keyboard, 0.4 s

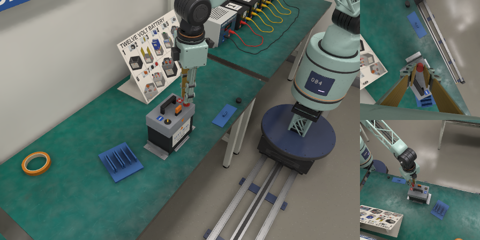R 52 717 825, 1 100 0, 29 0 -96, 26. Base. Camera 932, 3 72 69, 100 -3 0

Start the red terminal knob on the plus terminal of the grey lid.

> f14 x4
